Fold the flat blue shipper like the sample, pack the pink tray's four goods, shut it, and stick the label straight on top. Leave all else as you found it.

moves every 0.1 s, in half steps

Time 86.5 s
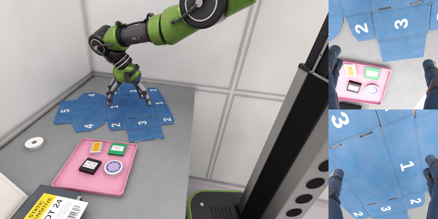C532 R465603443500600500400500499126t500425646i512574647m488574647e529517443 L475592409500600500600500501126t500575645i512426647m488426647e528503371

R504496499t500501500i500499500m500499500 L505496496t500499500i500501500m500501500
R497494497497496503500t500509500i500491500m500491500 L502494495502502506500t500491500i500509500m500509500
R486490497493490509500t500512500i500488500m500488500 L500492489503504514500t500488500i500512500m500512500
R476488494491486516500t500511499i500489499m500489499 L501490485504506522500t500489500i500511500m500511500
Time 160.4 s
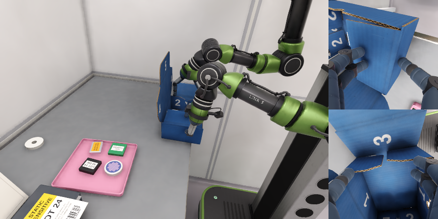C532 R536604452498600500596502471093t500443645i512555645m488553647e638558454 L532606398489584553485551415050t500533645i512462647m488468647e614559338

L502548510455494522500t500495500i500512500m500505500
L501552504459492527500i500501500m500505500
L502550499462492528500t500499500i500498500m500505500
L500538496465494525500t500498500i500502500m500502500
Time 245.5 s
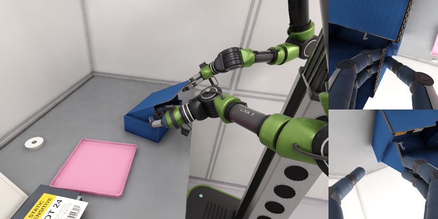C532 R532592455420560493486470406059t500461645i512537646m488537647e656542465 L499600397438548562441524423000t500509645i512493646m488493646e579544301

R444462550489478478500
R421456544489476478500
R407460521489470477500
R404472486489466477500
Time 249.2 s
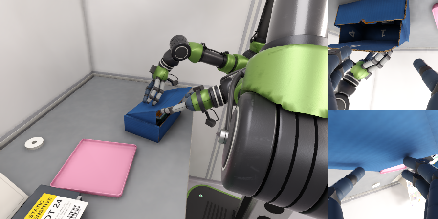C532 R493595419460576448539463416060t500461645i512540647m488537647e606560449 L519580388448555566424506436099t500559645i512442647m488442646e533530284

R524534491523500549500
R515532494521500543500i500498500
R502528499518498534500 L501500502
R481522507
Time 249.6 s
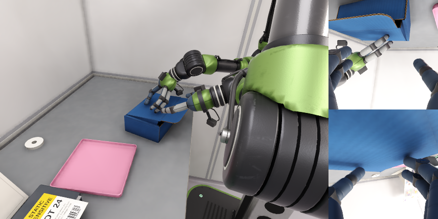C532 R495600418442569457545483412060t500461645i512540647m488537647e617559453 L519580388448554566424506436099t500559645i512442646m488442646e533530284

R460516518502500506500i500497500
R449512524496500495500 L493506505501504502500
R453510523495500491500i500496499 L481518507500510504500
R464512518497500493500i500498500 L469532510499514509500
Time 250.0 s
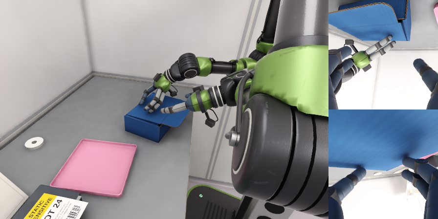C532 R488601421442569457546483413056t500464645i512537647m488537647e612559451 L518581389449554567423505437099t500559645i512442646m488442646e538530282

R481512512498500494500t500496501i500501500 L465536509500516511500
R492512507t500494501i500501500 L466536511500518511500
Rt500492502 L468536510499518509500
Rt500490502 L466536511499518509500
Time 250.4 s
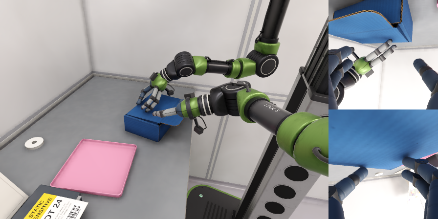C532 R486601422443569456545482413054t500467644i512538646m488537647e610560450 L513587391452551571417501444100t500559645i512442646m488442646e571530282

Rt500489502 L466536511499518509500
Rt500488502 L468534510499518509500
Rt500488501 L477524507
R499514503t500488501 L485512506
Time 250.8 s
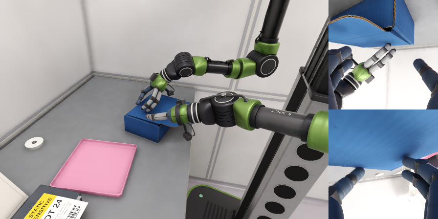C532 R486602422443569456545482413062t500459646i512538646m488537647e609560450 L508592392457550575412496452100t500559645i512442646m488442646e601533300

Rt500496500i500500501
Rt500504499i500497500m500498499
Rt500511499i500493500m500494500
Rt500515498i500490499m500492499
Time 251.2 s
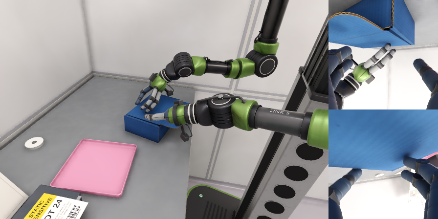C532 R485603422443570456545481413063t500457646i512539646m488535646e609560450 L507592393457550576412496453100t500559645i512442646m488442646e603533303

hold
Rt500510499m500497500
Ri500492500m500496500 L503498501
Rt500503500i500494500m500498500
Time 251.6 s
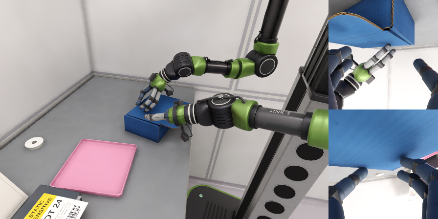C532 R485602422443569456545481413049t500466645i512535646m488530646e609560450 L507592392457550576412496453100t500559645i512442646m488442646e603533303

Rt500501500i500496500m500499500
Rm500502500
Rt500500501i500497500
Ri500498500
Rt500499500m500502500 L500500500
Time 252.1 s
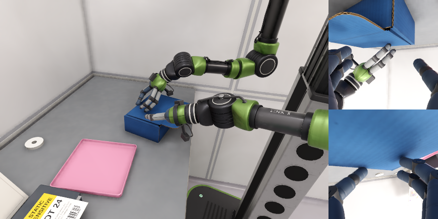C532 R485602422443569456545482413049t500466645i512534646m488530646e609560450 L507592392457550576412496453100t500559645i512442646m488442646e603533302

R504506499i500499500m500502501 L504512500
R510506498t500496500i500503500m500506501 L508528499
Rt500493500i500507500m500509500 L513542499
R510504498m500509500 L513548499
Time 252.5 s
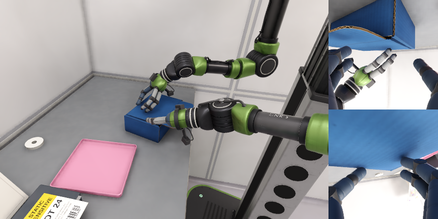C532 R486602422443569456545482413057t500463645i512537646m488537647e610560450 L508597392457550576412496453100t500559645i512442646m488442646e600533300

Rt500493501i500507501 L511548500
Rt500496501i500502501m500501500 L508548499
R501502504496500489500t500490500i500505500m500504500 L504550500
R498498505489500477500t500489500i500503500 L503554501
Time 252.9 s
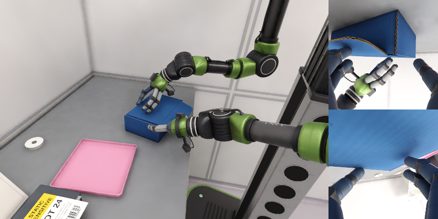C532 R486602422445570455545480413065t500459645i512542647m488541647e610560450 L510604392457549576412497453099t500559645i512443646m488442646e595535299

R494494507482500464500t500489500 L502558499
R491490505479500457500t500490500 L502556499i500498500
R490490506477500453500 L504554499
R490490506477500451500t500491500 L506550498i500501501
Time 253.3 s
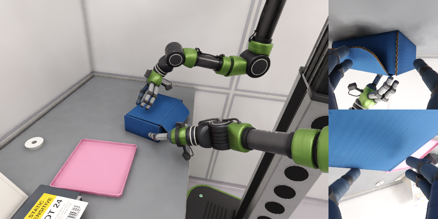C532 R485600422461576448539462416074t500452645i512544647m488543647e601560448 L511613392458549576412497453101t500559645i512439646m488442646e593538301

R490488506477500451500 L506538498
R493486505477500453500t500497500 L502522499i500504501
R495486504481500462500t500501500 L500502500
R498486501t500503500 L496482501i500501500m500503501
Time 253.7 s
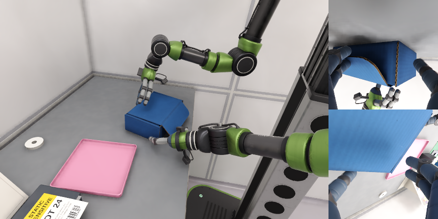C532 R484598423479576439527445421079t500448645i512544647m488543647e587558448 L511616392458549576412497453101t500559645i512442647m488439646e590539300

Rt500505500 L491464505
Rt500506500 L488454507m500505502
R504498500499500498500t500508500 L486448508m500506502
Rt500509501 L482448509m500508502
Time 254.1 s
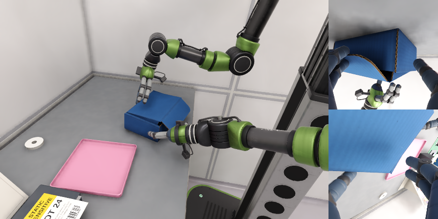C532 R484597423481576438526443422079t500448645i512544647m488543647e584558448 L510610392459550576411496454104t500559645i512439646m488436646e594537301

Rt500511501 L480448510i500504500m500510502
R506500498t500512501 L480448510m500511502
Rt500512500 L478450511i500505501m500512502
Rt500511500 L475452512m500512502
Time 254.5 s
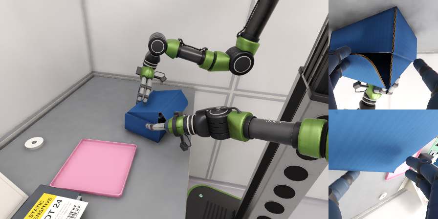C532 R484597423481576438526443422073t500453646i512544647m488543647e584558448 L507602393459550576411496454101t500559645i512442647m488439646e599536303

Rt500510499 L469456514m500512502
L468458517i500502500
L466470518m500510501
Rt500507500 L466486518
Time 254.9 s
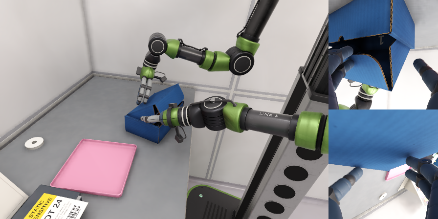C532 R484597423482576438526443422069t500458645i512544647m488543647e584558448 L503597395458550576411496454097t500559645i512444647m488445647e602537308

Rt500504500 L467500515i500498500m500506501
Rt500503500 L467508515m500505501
Rt500502500 L473510513i500498500m500504501
Rt500501500
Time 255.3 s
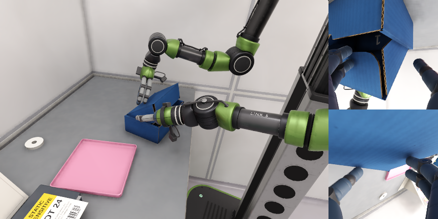C532 R484597423481576438526443422068t500458645i512544647m488543647e584558448 L498598398458550576411496454098t500559645i512443647m488444647e601541313

Lm500504501
Rt500500501
Lm500503501
Rt500499500
R502500499501500502500 L496498501m500502500
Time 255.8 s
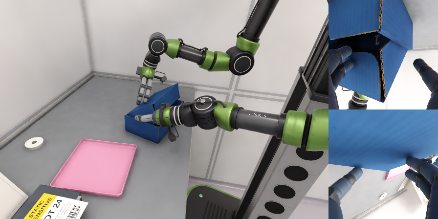C532 R484597423481576438526443422069t500457646i512544647m488543647e584558448 L498598398458549576412497453099t500559645i512443647m488444647e601541314

R506502498504502509500i500501499
R507504497508502516500t500499500 Lm500502500
R511506496511502522500t500498500 Lm500502500
R514508492513502523500
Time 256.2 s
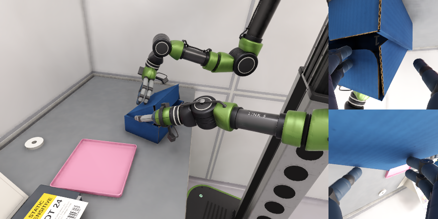C532 R485597422474576441529448420071t500456646i512544646m488543647e588559448 L497598398458550576412496454100t500559645i512443647m488442646e601541314

R514510492513502523500i500500501 Lm500503501
R514510492513502523500
R514512492514502525500
R512512493514502525500 L500496500t500494500i500504500m500503501
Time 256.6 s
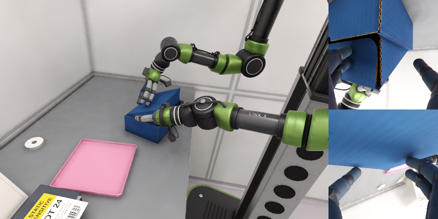C532 R486598422464576446534457416071t500455646i512543646m488543647e596560448 L498598398458550576411496454101t500559645i512443647m488438646e601541314

R513512495512502521500 L510492492t500487501i500511500m500502501
R509512496510500515500i500502502 L521490481t500487501i500511500m500502501
R507510497510500513500 L528486474t500488500i500511500m500503501
R507510495510500513500 L531488471t500489500i500498500m500502501
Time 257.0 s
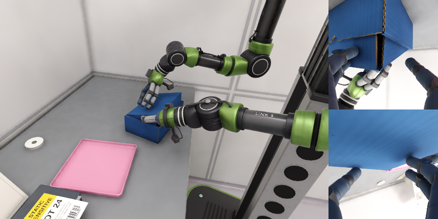C532 R487599421457575450537464414072t500455646i512544647m488543647e602560448 L501597395458550576412496453080t500544646i512454647m488439647e603539313

R505510496509500518500 L536488471t500489500
R507512495513500523500 L531488469500496500500t500488500
R507512495515500526500 L510480464501488497500t500488500m500499500
R507514495515500528500 L478472459505476496500t500499499i500502500m500501500
